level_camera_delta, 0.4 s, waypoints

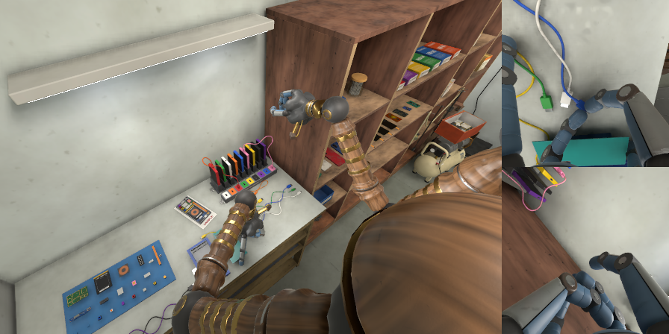R 102 551 835, -54 43 73, -25 -90 34, 0, tips 0 33 117, 23 0 178, 1 -8 151, -23 0 178. L -39 1012 496, 0 100 0, 97 0 -22, 2, tips 0 12 162, 134 0 167, 0 -10 160, -131 0 169. Base. Camera 1020, -2 74 67, 100 3 0

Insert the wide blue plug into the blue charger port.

R500500500t500502505i500500500m499487489r500500500 L503453503500535500498t500486488i488500508m500519485r510500506
